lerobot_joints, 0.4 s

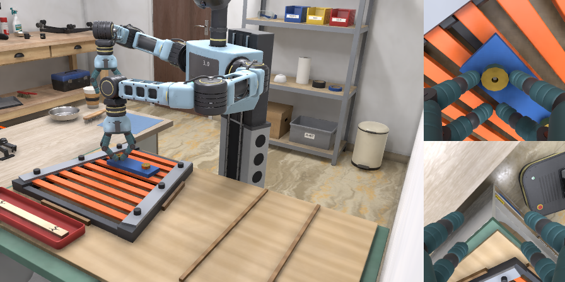R joints 112 64 -93 118 -74 100 75, 400 -241 197, 0 0 -100, -94 34 0, 60, tips 19 -38 131, 19 38 131, -19 37 131, -19 -38 131. L joints 90 30 -92 90 -94 92 -139, 507 117 75, 3 9 -100, -94 34 0, 28, tips 20 22 130, 19 -22 131, -19 -9 126, -19 9 127. Torso joints 658. Base. Camera 914 1172 587, -54 -75 -38, -82 57 4
{"right_j1.pos": 111.9, "right_j2.pos": 64.2, "right_j3.pos": -93.1, "right_j4.pos": 118.5, "right_j5.pos": -73.8, "right_j6.pos": 99.7, "right_j7.pos": 75.2, "right_grip.pos": 54, "right_thumb_x.pos": 18.8, "right_thumb_y.pos": -38.2, "right_thumb_z.pos": 131.5, "right_index_x.pos": 18.6, "right_index_y.pos": 37.8, "right_index_z.pos": 130.9, "right_middle_x.pos": -18.6, "right_middle_y.pos": 37.4, "right_middle_z.pos": 131.4, "right_ring_x.pos": -18.6, "right_ring_y.pos": -37.7, "right_ring_z.pos": 131.3, "left_j1.pos": 89.9, "left_j2.pos": 29.7, "left_j3.pos": -91.6, "left_j4.pos": 90.0, "left_j5.pos": -94.4, "left_j6.pos": 92.0, "left_j7.pos": -139.4, "left_grip.pos": 25, "left_thumb_x.pos": 19.5, "left_thumb_y.pos": 22.3, "left_thumb_z.pos": 129.8, "left_index_x.pos": 18.6, "left_index_y.pos": -22.1, "left_index_z.pos": 130.9, "left_middle_x.pos": -18.6, "left_middle_y.pos": -9.1, "left_middle_z.pos": 126.3, "left_ring_x.pos": -18.6, "left_ring_y.pos": 9.2, "left_ring_z.pos": 126.8, "t1.pos": 657.8, "forward.pos": 0.0, "left.pos": 0.0, "turn_left.pos": 0.0}

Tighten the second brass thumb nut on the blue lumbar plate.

{"right_j1.pos": 111.9, "right_j2.pos": 64.3, "right_j3.pos": -93.1, "right_j4.pos": 118.5, "right_j5.pos": -73.8, "right_j6.pos": 99.8, "right_j7.pos": 75.2, "right_grip.pos": 54, "right_thumb_x.pos": 18.8, "right_thumb_y.pos": -38.4, "right_thumb_z.pos": 131.5, "right_index_x.pos": 18.6, "right_index_y.pos": 37.6, "right_index_z.pos": 131.6, "right_middle_x.pos": -18.6, "right_middle_y.pos": 37.8, "right_middle_z.pos": 131.4, "right_ring_x.pos": -18.6, "right_ring_y.pos": -38.0, "right_ring_z.pos": 131.3, "left_j1.pos": 88.5, "left_j2.pos": 29.5, "left_j3.pos": -89.5, "left_j4.pos": 88.9, "left_j5.pos": -90.4, "left_j6.pos": 95.1, "left_j7.pos": -80.8, "left_grip.pos": 31, "left_thumb_x.pos": 18.5, "left_thumb_y.pos": 25.4, "left_thumb_z.pos": 131.0, "left_index_x.pos": 18.6, "left_index_y.pos": -25.9, "left_index_z.pos": 131.0, "left_middle_x.pos": -18.6, "left_middle_y.pos": -24.6, "left_middle_z.pos": 131.1, "left_ring_x.pos": -18.6, "left_ring_y.pos": 24.2, "left_ring_z.pos": 131.2, "t1.pos": 657.8, "forward.pos": -0.1, "left.pos": 0.0, "turn_left.pos": 0.0}
